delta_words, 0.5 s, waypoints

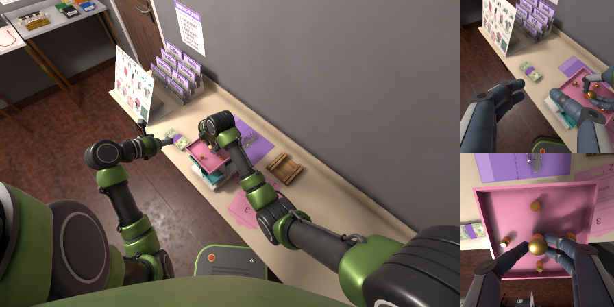R -82 735 459, 0 100 0, 71 1 -71, 20, tips 0 -20 144, 12 19 146, -12 17 146. L -264 612 415, -1 71 71, 100 0 1, 39, tips 0 29 146, 12 -28 147, -12 -28 147. Base. Camera 971, 0 87 50, 100 0 0

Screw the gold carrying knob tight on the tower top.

R right 0 cw 2 open 7t500496500i500504500m500504500 L right 0 tipaway 0 close 1t500499500i500501500m500501500 B500500500
